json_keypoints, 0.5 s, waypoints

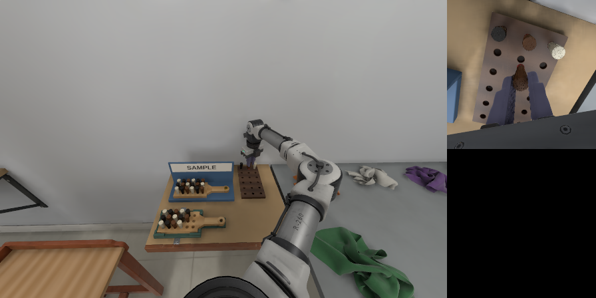R 867 -118 94, 1 -1 -100, 56 -83 1, 17. Base. Camera 257 4 647, 80 3 -60, 4 -100 0
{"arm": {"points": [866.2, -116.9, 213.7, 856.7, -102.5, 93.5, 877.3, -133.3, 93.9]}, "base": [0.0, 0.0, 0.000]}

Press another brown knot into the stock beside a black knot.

{"arm": {"points": [793.0, -84.7, 277.8, 787.0, -77.1, 157.7, 799.4, -92.8, 157.8]}}
